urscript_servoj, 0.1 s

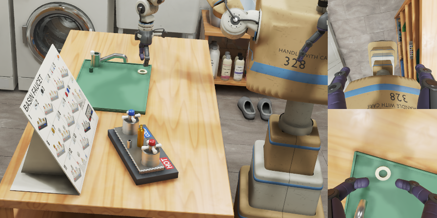R joints 34 147 -120 109 -15 27 38, -140 -613 909, 0 0 -100, 94 34 0, 46, tips 0 -31 130, 0 31 131. L joints 165 -13 -120 80 -41 78 -70, 283 -8 1186, 0 0 -100, 0 -100 0, 126, tips 0 75 146, 0 -74 147. Torso joints 465. Base. Camera 1830 -333 1810, -87 -8 -48, -13 99 8
servoj([0.5936, 2.5678, -2.0873, 1.9012, -0.2637, 0.4751, 0.6639]) # right
rq_move(163) # right
set_thumb([0.000, -0.031, 0.130]) # right
set_index([0.000, 0.031, 0.131]) # right
servoj([2.8842, -0.2198, -2.0955, 1.4014, -0.7176, 1.3568, -1.2220]) # left
rq_move(0) # left
set_thumb([0.000, 0.075, 0.146]) # left
set_index([0.000, -0.074, 0.147]) # left
set_torso([0.465])
set_base([0.000, 0.000, 0.0000])

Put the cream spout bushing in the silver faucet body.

servoj([0.5946, 2.5649, -2.0850, 1.9023, -0.2651, 0.4718, 0.6662]) # right
rq_move(162) # right
